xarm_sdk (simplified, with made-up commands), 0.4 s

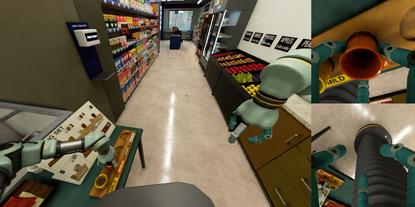R 311 -330 434, 0 0 -100, -100 9 0, 60, tips 0 -38 147, 33 19 147, -33 19 146. L 421 244 61, 0 1 -100, 99 -16 0, 54, tips 0 34 147, 32 -18 146, -29 -17 146. Base. Head -5 38. Camera 112 -8 759, 78 -7 -62, -9 -100 0
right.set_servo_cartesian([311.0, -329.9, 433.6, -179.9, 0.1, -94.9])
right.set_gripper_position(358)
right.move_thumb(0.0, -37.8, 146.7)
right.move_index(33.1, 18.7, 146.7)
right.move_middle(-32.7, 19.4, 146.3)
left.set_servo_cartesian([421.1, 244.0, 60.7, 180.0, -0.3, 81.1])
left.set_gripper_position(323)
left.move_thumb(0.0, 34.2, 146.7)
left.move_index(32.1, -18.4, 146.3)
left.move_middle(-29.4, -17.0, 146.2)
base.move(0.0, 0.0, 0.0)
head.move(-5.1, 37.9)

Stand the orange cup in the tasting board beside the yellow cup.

right.set_servo_cartesian([310.8, -329.8, 433.7, -179.9, 0.0, -94.9])
right.set_gripper_position(357)
right.move_thumb(0.0, -37.1, 146.6)
right.move_index(33.1, 18.8, 146.7)
right.move_middle(-33.1, 19.5, 146.4)
left.set_servo_cartesian([420.6, 244.1, 71.6, 180.1, -0.3, 81.1])
left.set_gripper_position(364)
left.move_thumb(0.0, 38.0, 146.8)
left.move_index(35.4, -20.8, 146.5)
left.move_middle(-32.9, -19.1, 146.6)
